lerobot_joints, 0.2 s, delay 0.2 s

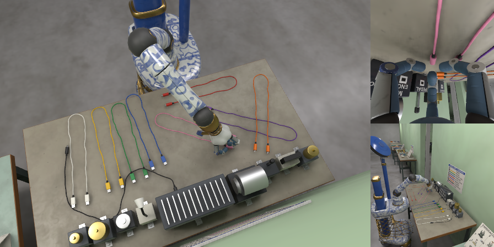R joints 37 38 54 104 -10 29 -104, 591 135 30, 31 45 -84, -48 84 27, 16, tips 0 -23 133, 20 12 133, -2 1 124. Torso joints 402. Base. Camera 858 -187 1086, -37 15 -92, 33 94 2
{"j1.pos": 36.8, "j2.pos": 38.2, "j3.pos": 53.6, "j4.pos": 104.1, "j5.pos": -9.8, "j6.pos": 28.5, "j7.pos": -104.0, "grip.pos": 11, "thumb_x.pos": 0.0, "thumb_y.pos": -23.3, "thumb_z.pos": 132.9, "index_x.pos": 20.2, "index_y.pos": 11.6, "index_z.pos": 132.5, "middle_x.pos": -1.5, "middle_y.pos": 0.5, "middle_z.pos": 123.6, "t1.pos": 402.1, "forward.pos": 0.0, "left.pos": 0.0, "turn_left.pos": 0.0}

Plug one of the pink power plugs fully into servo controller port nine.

{"j1.pos": 36.8, "j2.pos": 38.2, "j3.pos": 53.6, "j4.pos": 104.0, "j5.pos": -9.8, "j6.pos": 28.5, "j7.pos": -104.0, "grip.pos": 20, "thumb_x.pos": 0.0, "thumb_y.pos": -23.5, "thumb_z.pos": 132.9, "index_x.pos": 20.5, "index_y.pos": 11.2, "index_z.pos": 132.4, "middle_x.pos": 17.9, "middle_y.pos": -9.9, "middle_z.pos": 94.7, "t1.pos": 402.1, "forward.pos": 0.0, "left.pos": 0.0, "turn_left.pos": 0.0}
